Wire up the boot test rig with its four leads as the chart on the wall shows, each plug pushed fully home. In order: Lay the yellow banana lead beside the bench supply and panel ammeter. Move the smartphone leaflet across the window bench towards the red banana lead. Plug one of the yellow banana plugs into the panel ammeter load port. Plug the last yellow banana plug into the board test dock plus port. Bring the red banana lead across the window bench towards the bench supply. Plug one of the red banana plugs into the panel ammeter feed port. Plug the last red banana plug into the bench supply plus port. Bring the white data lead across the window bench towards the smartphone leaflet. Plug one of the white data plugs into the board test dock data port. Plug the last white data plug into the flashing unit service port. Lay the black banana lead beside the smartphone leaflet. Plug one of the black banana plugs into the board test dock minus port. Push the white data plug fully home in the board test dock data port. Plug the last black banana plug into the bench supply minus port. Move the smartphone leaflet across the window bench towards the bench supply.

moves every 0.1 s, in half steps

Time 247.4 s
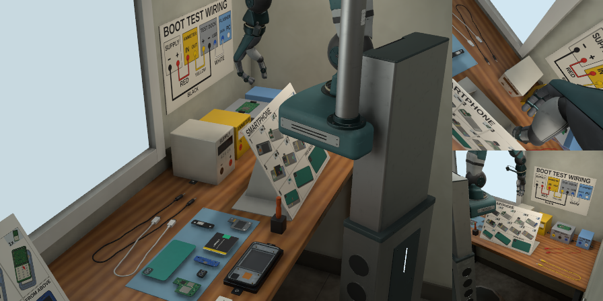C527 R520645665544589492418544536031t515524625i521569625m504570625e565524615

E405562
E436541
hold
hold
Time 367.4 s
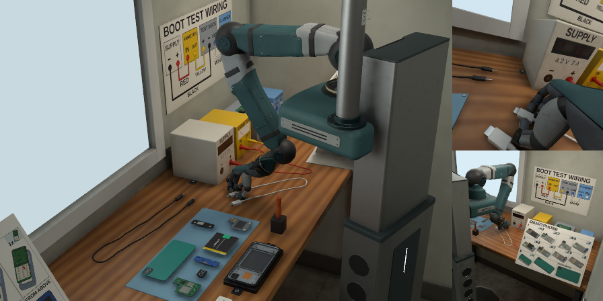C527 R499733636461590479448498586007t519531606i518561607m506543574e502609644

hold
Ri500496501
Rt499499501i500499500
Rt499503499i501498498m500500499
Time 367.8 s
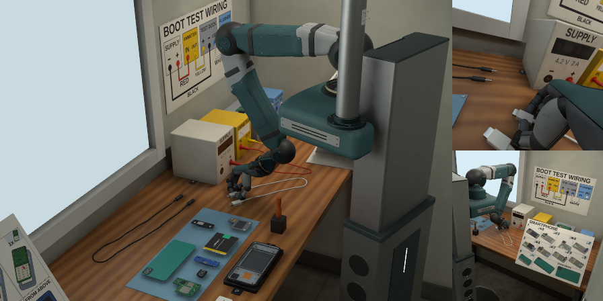C527 R499733637461590479448498586007t519529606i518558608m506543574e502609644

Rt499506498i501495497m500500497
Rt499508498i501493497
Rm500500497
Ri501491496m500500497
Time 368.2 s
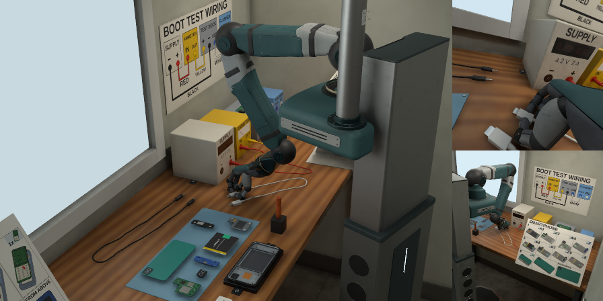C527 R499733636461590479448498586004t519532606i518559607m506543572e502609644

Rt499506497m500500497
Rm500500497
hold
Rm500500497
R499494502t500510495i503487493m500500497
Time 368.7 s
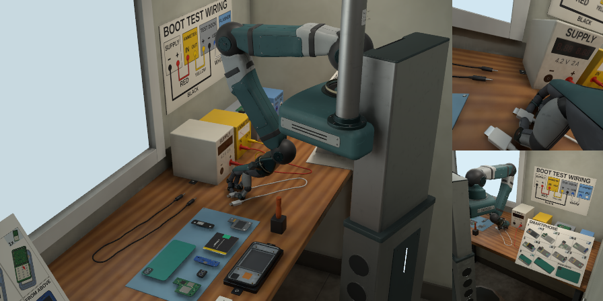C527 R499733636461590479448498586004t519532606i518559608m506544567e502609644

R500472504t500514493i503484491m500500497
R503448515500504500500t500512493i502485491m500501498
R508434531498510499500t500510495i498487493m500501498
R512430549496518498500t500506497i500490495m500501498
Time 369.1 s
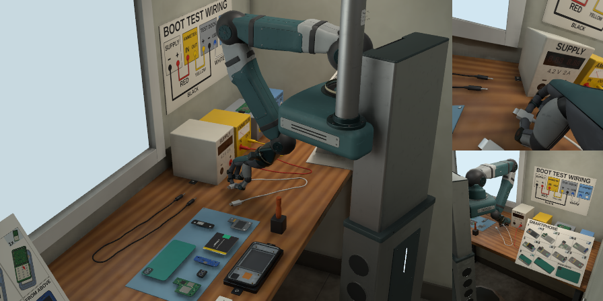C527 R500724639461590480451498587004t518532607i518559609m506544564e504599647

R514430564496522498500
R519438576498526499500t500507496
R524454587498528499500i502489494
R527472595499530502500i502490495
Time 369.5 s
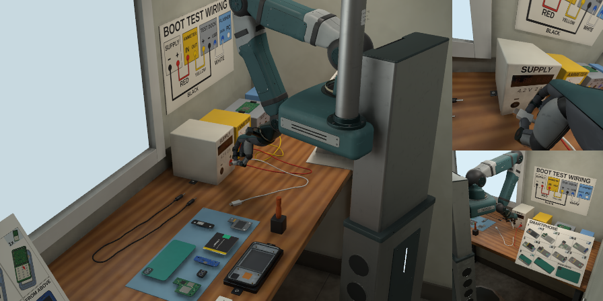C527 R503712654459590485467501594004t518532607i518559609m506545562e514583656

R528486601499532502500
R535496600501530503500t500509495i502488494
R540500600501530503500t501510494i502487492
R546500597501530503500t501512493i503485491
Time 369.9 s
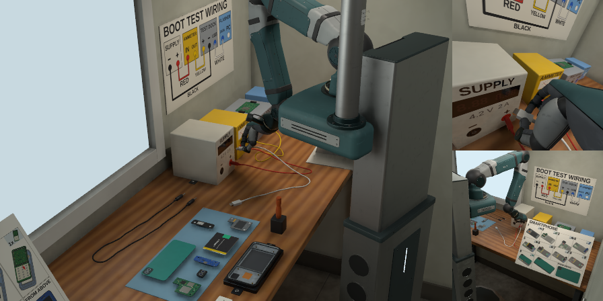C527 R509710674455589494488501599004t518532607i518559609m506545562e527579666

R552500595501528503500t501514492i503484490
R555500592504528502500t501515491i504483489
R555500592502526501500t501516490i504482488
R552500595501526503500
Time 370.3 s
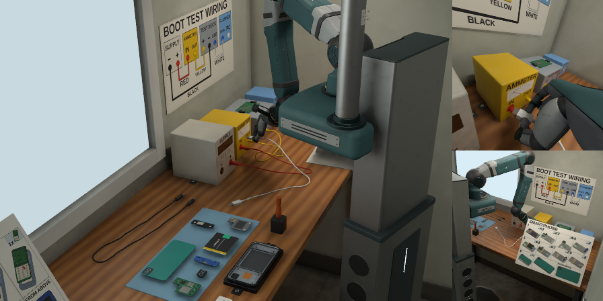C527 R519710694453588503508500600004t519532607i518558609m506545562e539578673

R546500597501524503500
R543500599502520501500
R540498600502518501500
R540498600499518502500
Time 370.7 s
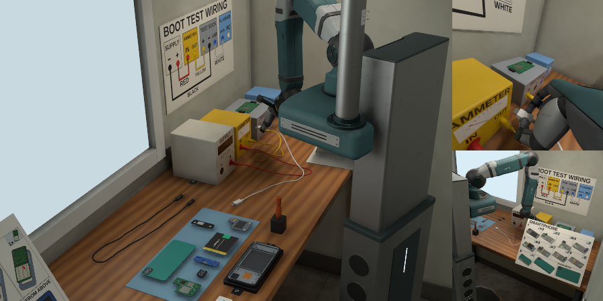C527 R527710714452587511523500597004t519532607i518558609m506545562e549578678

R541500598499518502500
R545500599502516501500
R550500594502516501500
R552508591499516502500
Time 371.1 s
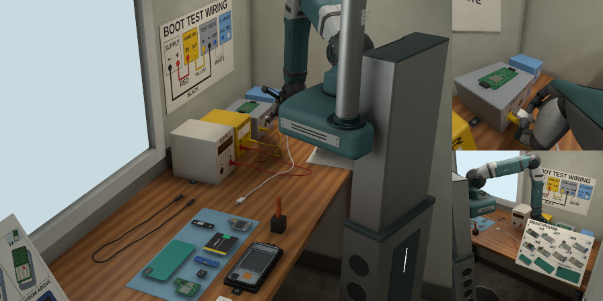C527 R534710732453587516533501594004t519532607i518558609m506545562e557580681

R551518588499516502500
R546536583501514503500
R540552573502512501500
R533560558502508501500
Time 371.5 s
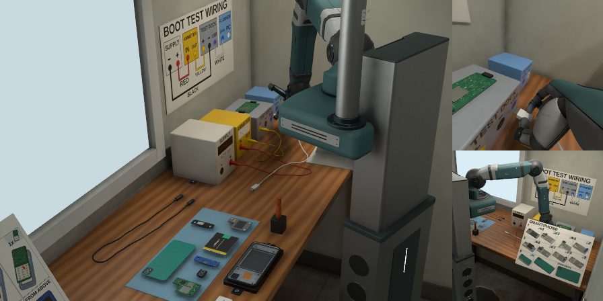C527 R544717751453586521543502590004t519532607i518558609m506545562e563590685

R526554545502506501500
R518538530
R511518513500502500500
R505504503t501515491i504483489
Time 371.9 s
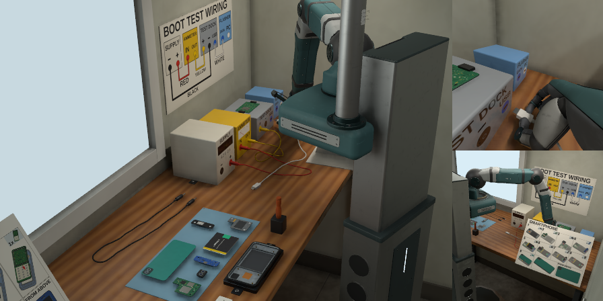C527 R547725758454586522546502589004t519532607i518558609m506545562e565599687

Rt500510494i503487492
Rt499507496i502490495
hold
Rt500507496
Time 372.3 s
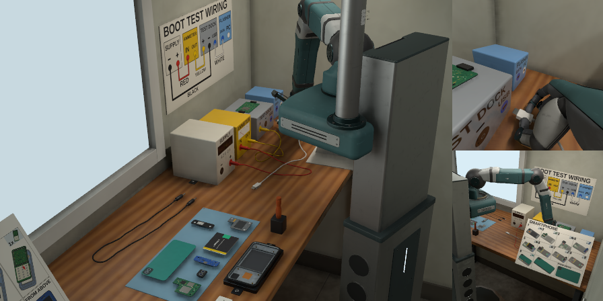C527 R547725758454586522546502589004t518532607i519558609m506545562e565599687

hold
hold
hold
R492496503508494497500
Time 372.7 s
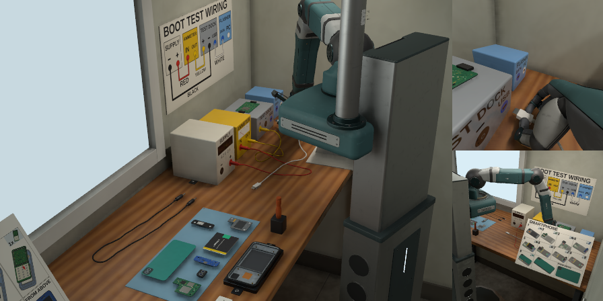C527 R547725758454586522546502589004t519532607i518558609m506545562e565599687

R483492507514492496500
R485494503511492497500
R495498502
hold
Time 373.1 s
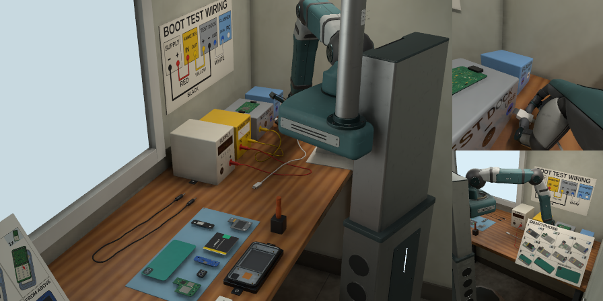C527 R545724759455585526542495591004t519532607i518558609m506545562e564600687

R500500500502500501500
hold
R498500499500500500500
hold
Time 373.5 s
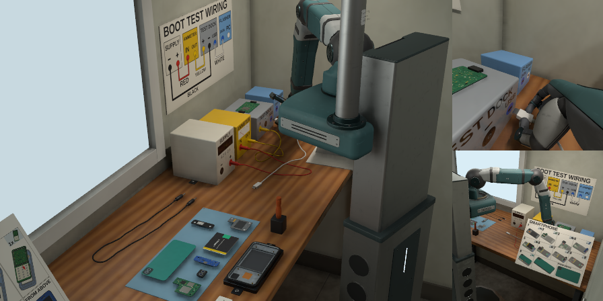C527 R545724759454585526542495590004t519532607i518558609m506545562e564601687

hold
hold
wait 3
R498502504505502503500
R494504506508504506500
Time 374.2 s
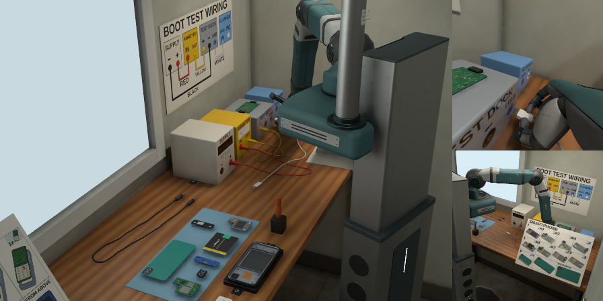C527 R545724759453584529543493590004t519532607i518558609m506545562e564601687

R493502505506502506500
R494500503
R492500503
R492500503
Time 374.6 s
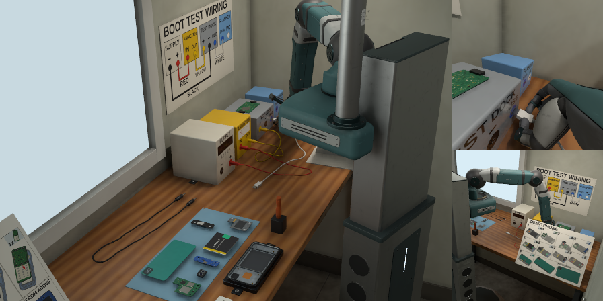C527 R543725760452582530543493590004t519532607i518558609m506545562e563603687

R495500502
R495500502500498500500
R494496503t500509495i502488493
R494494503t501510494i503487492
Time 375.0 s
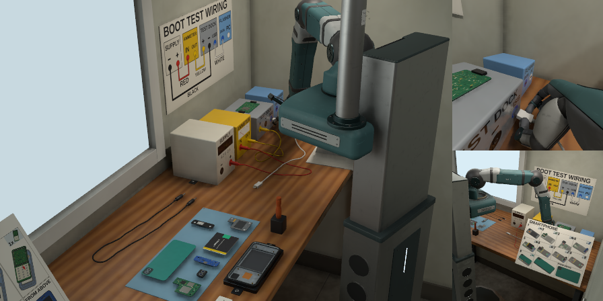C527 R542724760452582530543493590004t518532607i518559609m506545562e563603687

R494494503t501512493i503485491
Rt501514492i502484489
R496498500t501515492i499482488
Rt502515491i501481487
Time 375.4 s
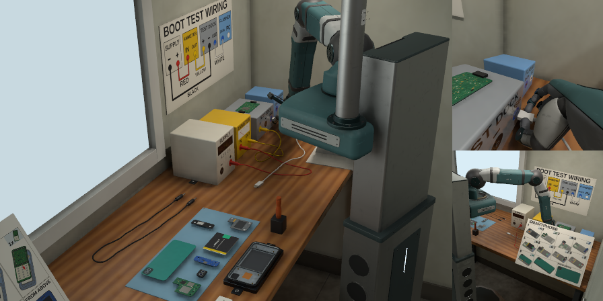C527 R542724761452582530543493590004t517533606i520559609m506545562e563602687

hold
Rt503515491
R495500502
R493500505
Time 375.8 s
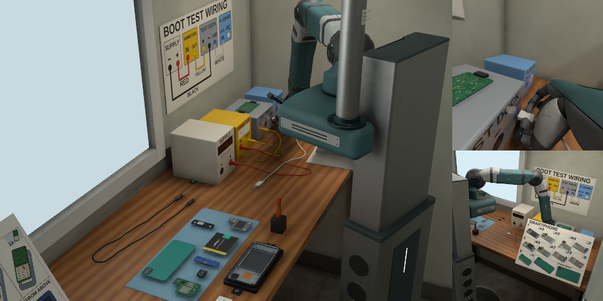C527 R542724761452582530543493590004t517533607i519559609m506545562e563602687

R490500506500498500500
R489498508
R486498509501498498500
R486498509
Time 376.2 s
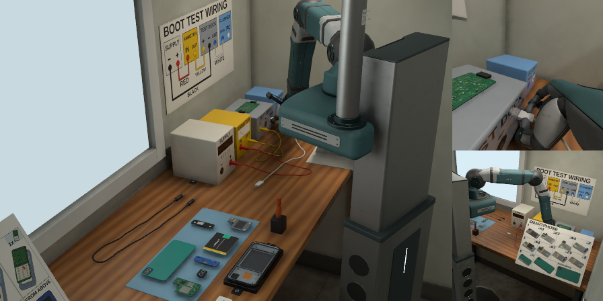C527 R541723761452582529542493590004t518533607i519559609m506545562e562602687

hold
R489498508500498500500
hold
hold
hold
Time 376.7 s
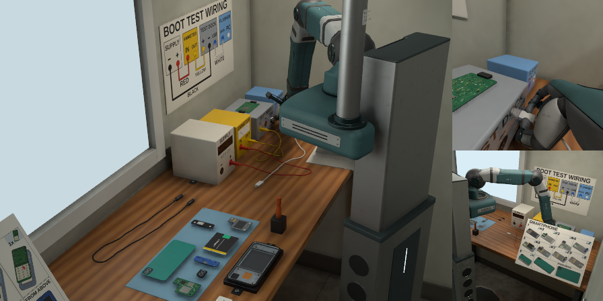C527 R540723761451582529542493591004t517533607i519559609m506545562e562602686

R496500503
R500502500501500498500t502512494i503485491
R500502500t501504498i501495498
R500502500t500499500i501501500
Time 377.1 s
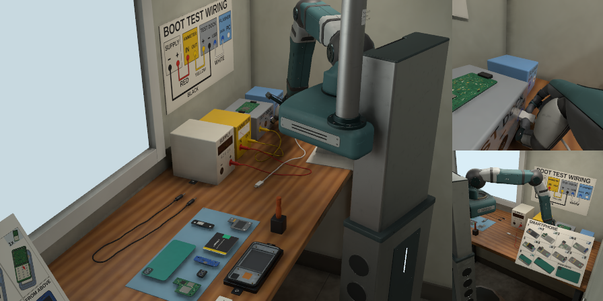C527 R540723761452582529542493591004t517533607i518559609m506545562e562602687

R502502501500500500500t500496501i500503500
Rt500494501i500505500
Rt500493500i499508499m500499505
Rt500498499i499505498m500499506
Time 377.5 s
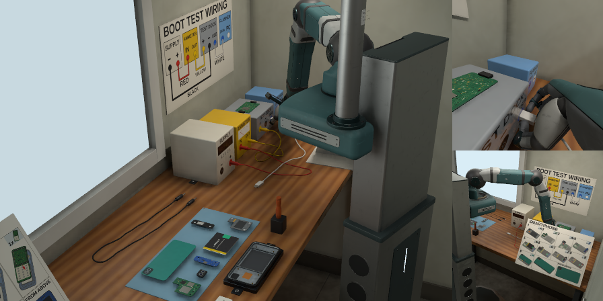C527 R540724761452582529542492590011t517528607i518563609m506545562e562603687

Ri499502499m500501507
R503498499m500500506
R509484496500502500500i500499500m500500505
R519470490i500500499m500499504
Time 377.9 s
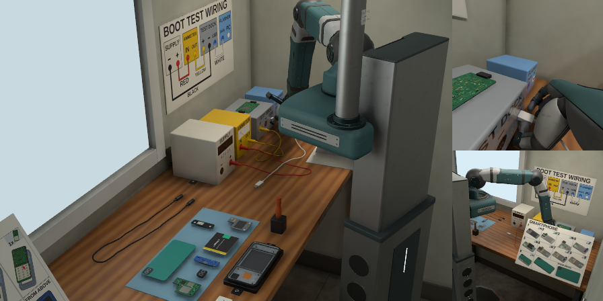C527 R541723761452582530542492590013t517527606i517567608m506544572e562601687

R532460483500506500500
R542458477500508500500t500499500i500501500
R543462478500508500500
R537472481500506500500
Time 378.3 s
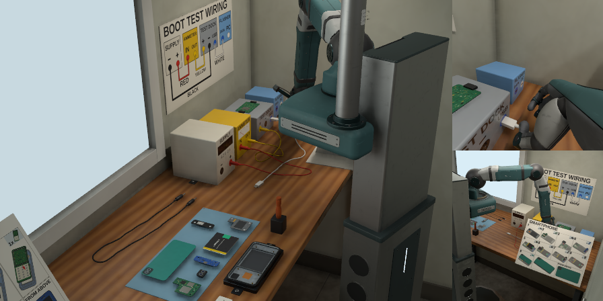C527 R549714757453582532547492588014t517527606i517567608m506543574e566592686

R520484488
hold
hold
hold
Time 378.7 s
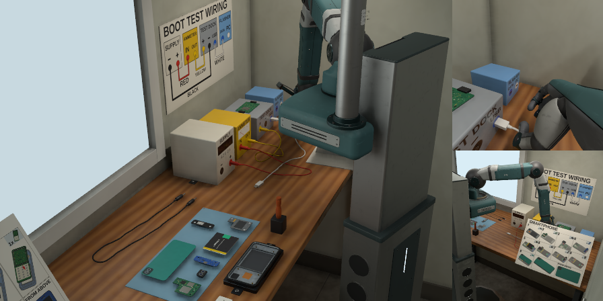C527 R552712755454582533548492587014t517526606i517568608m506543574e568589685

R497474489499498497500
R494446477498494495500
R489416465499492493500
R485402456497490492500
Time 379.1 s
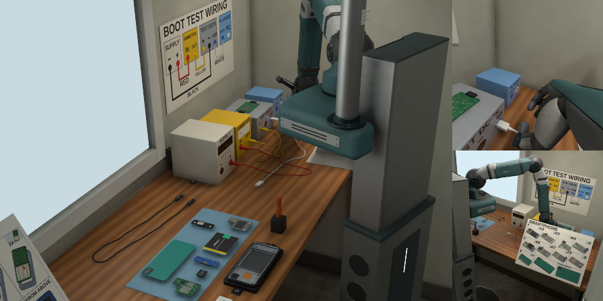C527 R551703751455584531545491589014t517526606i517568608m506543574e567579682

R482396448496488491500
R476400438495484488500
R468420420495478484500
R461446403494472481500
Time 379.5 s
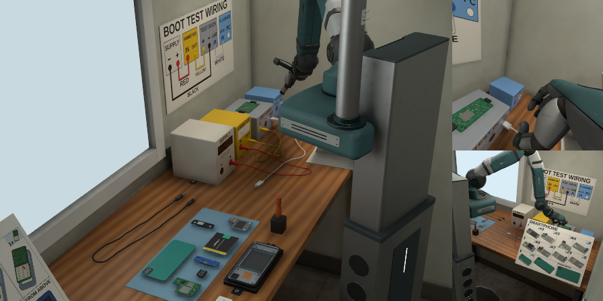C527 R547683738460588524534490594014t517526606i517568608m506543574e566558671

R456472391491468479500
R456490386492466477500
R455498384490462477500
R451500384488460476500
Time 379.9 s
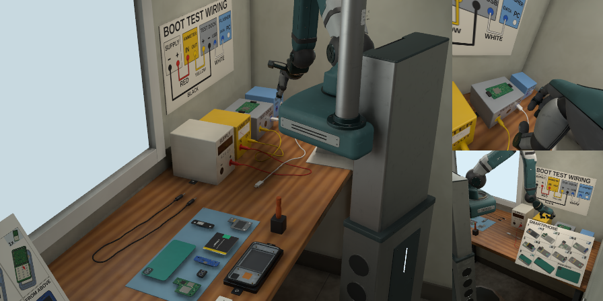C527 R540680715470595511510491599014t517526606i517568608m506543574e561548661

R443500389484456475500
R435500396482452475500
R431500403480450474500
R432502405480448474500
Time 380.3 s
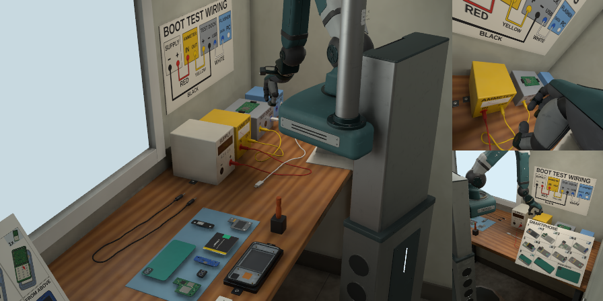C527 R529680694487599493477504597014t517526606i517568608m506543574e554542652

R440510403482448475500
R449526399487450477500
R467554399496456486500
R483578407506464497500
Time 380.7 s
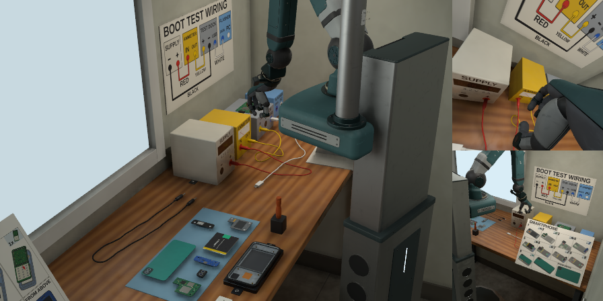C527 R521685674506599485448516584014t517526606i517568608m506543574e545542647

R492596421513474505500
R498602431516478508500
R507596436515482510500
R514582439515486510500
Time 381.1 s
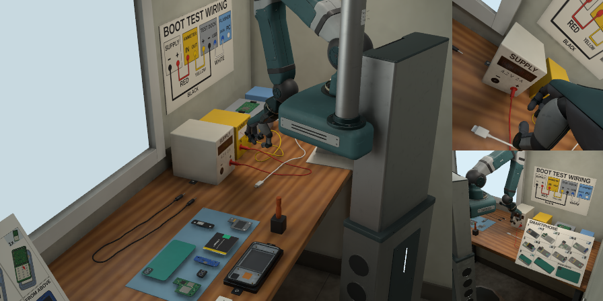C527 R521703662505600494435508576014t517526606i517568608m506543574e528564658

R518562449511490508500
R518546457508492506500
R510526476
R505510491502498501500
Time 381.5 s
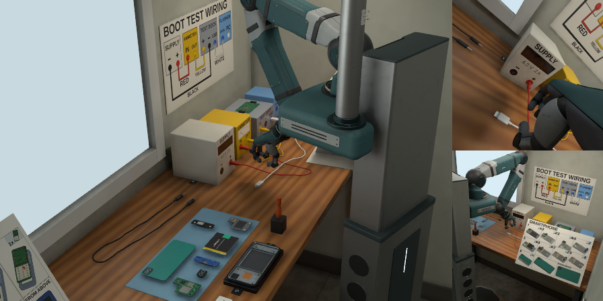C527 R525715652500600502430499571014t517526606i517568608m506543574e520583662

hold
hold
R492522498500498500500
R486544497500496500500
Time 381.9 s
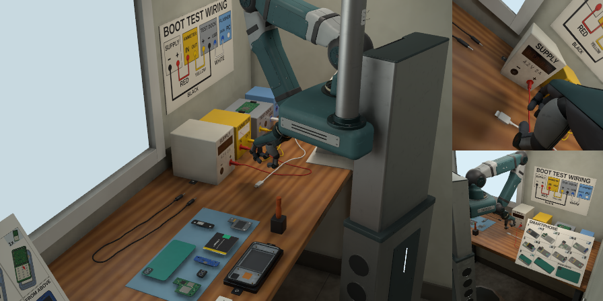C527 R524716652500600502429498571014t517526606i517568608m506543574e519585662

R483558498500496500500
R483556498500496500500
R488550498
R492542498500498500500
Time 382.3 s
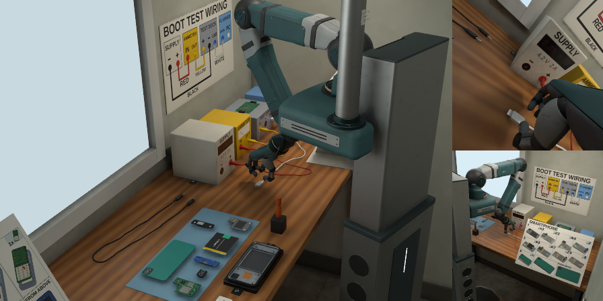C527 R521726652500600502427498569014t517526606i517568608m506543574e516597662

R496534498
R500526500t501505500i501495500
R500516500
Ri500495500
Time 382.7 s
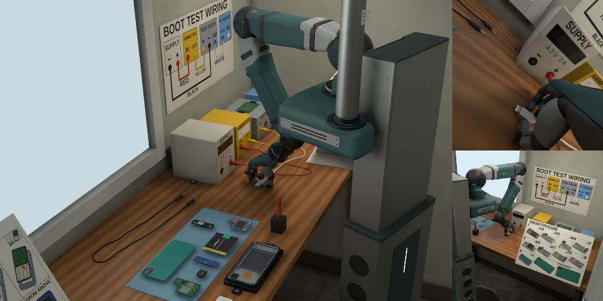C527 R521733652500600502427498568011t517528606i518565608m506543574e515602662

Ri500495500
hold
Rt500502501i501496501
Rt500498500i500500501
